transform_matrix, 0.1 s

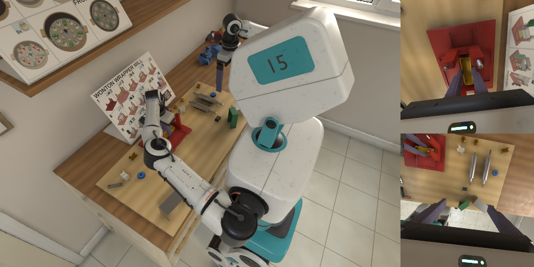R 371 -342 1129, 0 0 -100, 0 -100 0, 128. L 555 -88 910, 0 -16 -99, 100 0 0, 29. Base. Camera 32 453 1773, 33 -55 -77, -86 -52 0
right matrix: 1.000 -0.001 0.001 0.371 -0.001 -1.000 0.001 -0.342 0.001 -0.001 -1.000 1.129; gripper: 0.128
left matrix: 0.000 1.000 0.001 0.555 0.986 0.000 -0.165 -0.088 -0.165 0.001 -0.986 0.910; gripper: 0.029
base: 0.000 0.000 0.000

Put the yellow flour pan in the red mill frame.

left matrix: 0.000 1.000 0.001 0.555 0.987 0.000 -0.162 -0.088 -0.162 0.001 -0.987 0.909; gripper: 0.044
